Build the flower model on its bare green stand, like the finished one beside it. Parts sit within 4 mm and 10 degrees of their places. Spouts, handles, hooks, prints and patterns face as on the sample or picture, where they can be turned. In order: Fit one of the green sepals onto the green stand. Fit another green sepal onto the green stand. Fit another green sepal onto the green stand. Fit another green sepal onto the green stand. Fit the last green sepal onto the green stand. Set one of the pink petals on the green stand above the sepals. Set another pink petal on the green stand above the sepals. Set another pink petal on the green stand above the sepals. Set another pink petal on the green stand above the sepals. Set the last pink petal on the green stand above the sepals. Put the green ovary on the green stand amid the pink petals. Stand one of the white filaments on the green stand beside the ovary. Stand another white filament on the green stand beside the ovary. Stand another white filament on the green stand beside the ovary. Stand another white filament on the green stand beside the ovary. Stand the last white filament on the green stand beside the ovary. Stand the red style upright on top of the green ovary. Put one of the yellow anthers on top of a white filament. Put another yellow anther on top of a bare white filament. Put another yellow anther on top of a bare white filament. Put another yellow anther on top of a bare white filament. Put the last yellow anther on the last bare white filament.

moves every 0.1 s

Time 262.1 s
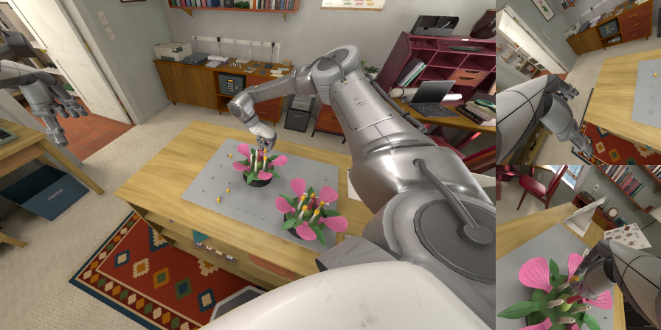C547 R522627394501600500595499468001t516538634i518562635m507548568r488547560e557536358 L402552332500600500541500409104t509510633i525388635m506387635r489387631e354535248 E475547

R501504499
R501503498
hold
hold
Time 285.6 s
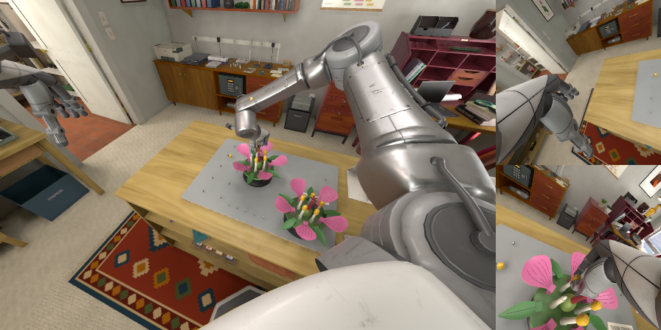C547 R513630399500600503560497580001t517540634i517564635m507549567r489547560e562526356 L402552332500600500541500409104t509510633i525388635m506387635r489387631e354535249 E475547

R502509499t503529487
Rt503529487i505472487
R501506499t503529488
R501503499t503529487
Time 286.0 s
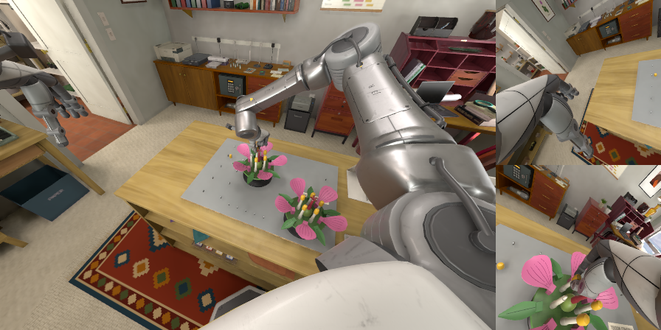C547 R513631399500600504560497580001t517540634i517564635m507549567r489547560e562527357 L402552332500600500541500409104t509510633i525388635m506387635r489387631e354535249 E475547

Rt503529487
Rt503529487
Rt503529487
Rt503529487
R501503498t502522491i504478491
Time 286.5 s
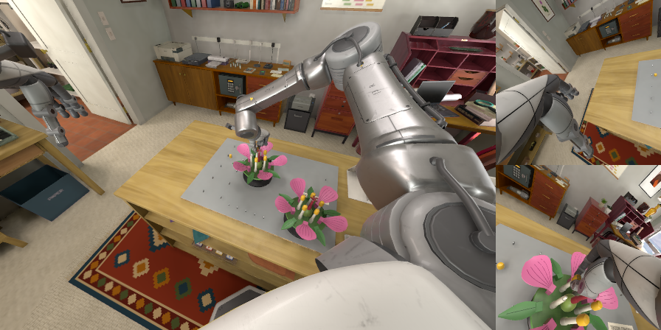C547 R513631399500600503560497580001t517540634i517564635m507549567r489547560e562526356 L402552332500600500541500409104t509510633i525388635m506387635r489387631e354535249 E475547

R501501498t500508498i501492498
R501499499t500499500i500501500
R501499499
hold
Rt500500499i500501500
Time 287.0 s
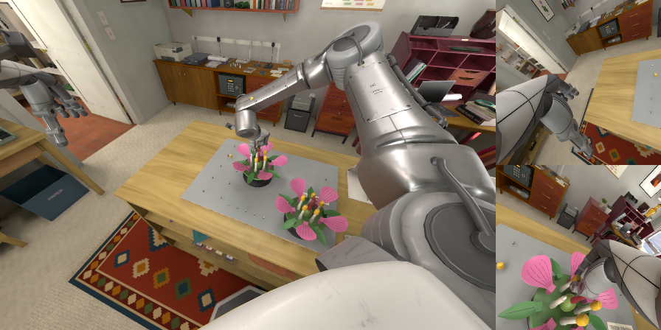C547 R513630399500600503560497580004t516537634i517566635m507549567r489547560e562526356 L402552332500600500541500409104t509510633i525388635m506387635r489387631e354535248 E475547

R500498499t500498500i500503500
R500496499t499492500i499507500m500498503r500499503
R500493499t498489500i499510500m500500505r500497506
R496488502500499500500i500507500m500497506r501497507
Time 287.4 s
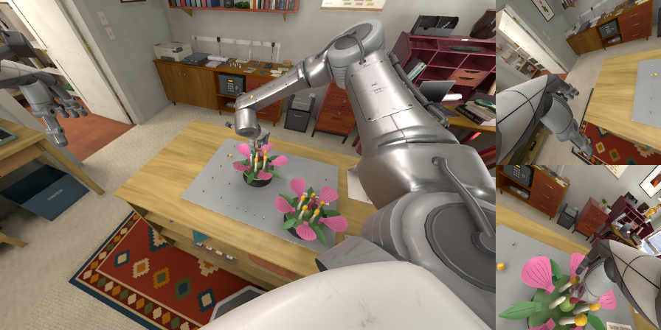C547 R513628399500600503560497580017t515528634i516575635m507548571r489545565e562525355 L402552332500600500541500409104t509510633i525388635m506387635r489387631e354535248 E475547

R489483507500497500500t499496500i500502500m500499507r501498506
R476487516500494500500m500500506r500500504
R466495523500492500500m500500503r500500503
R461501527499491500500m500500502
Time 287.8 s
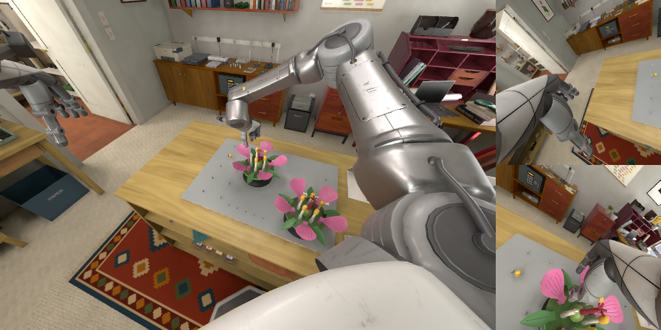C547 R501625407500600502552498585019t515526634i516576635m507546578r489544571e557525356 L402552332500600500541500409104t509510633i525388635m506387635r489387631e354535249 E475547

R460503528499490500500m500500502
R461508527500490500500
R463515525501490500500m500501502
R469525521501490501500
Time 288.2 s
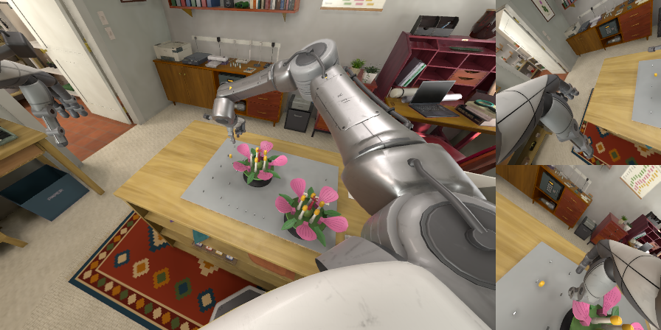C547 R485630418501600501539499592019t515526634i516576635m507547580r489543571e543533358 L402552332500600500541500409104t509510633i525388635m506387635r489387631e354535248 E475547

R474534517500490501500
R482542513500491501500
R488545509501491501500
R493543505501491501500
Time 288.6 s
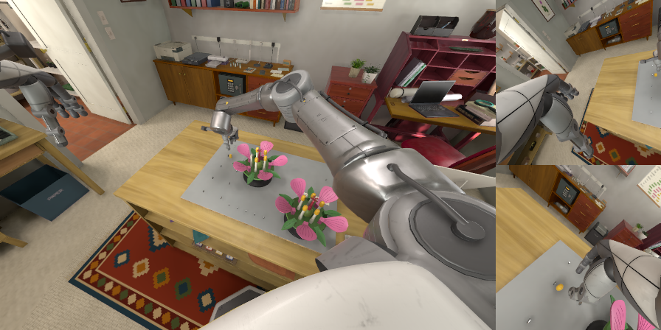C547 R477647424501600500526500597019t515526634i516576635m507547580r489543571e534549357 L402552332500600500541500409104t509510633i525388635m506387635r489387631e355535248 E475547

R497538502501492501500
R500529500501494501500
R501519499
R501510498500499501500
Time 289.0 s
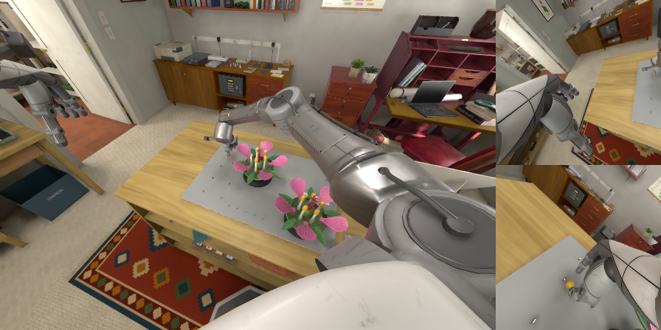C547 R477658424500600500519500598019t515526634i516576635m507547580r489543571e531559356 L402552332500600500541500409104t509510633i525388635m506387635r489387631e354535248 E475547

R502503498500499500500
hold
hold
R501507499t500501500i500499500
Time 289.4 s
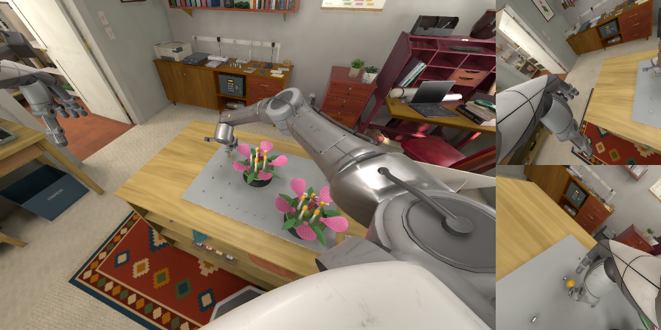C547 R477659425500600500519500598019t515526634i516575635m507547580r489543571e531559356 L402552332500600500541500409104t509510633i525388635m506387635r489387631e354535248 E475547

R501515500t501504500i500496500
R501515499
R501509499t501503500i500496500
R501503499t501503500i500496500
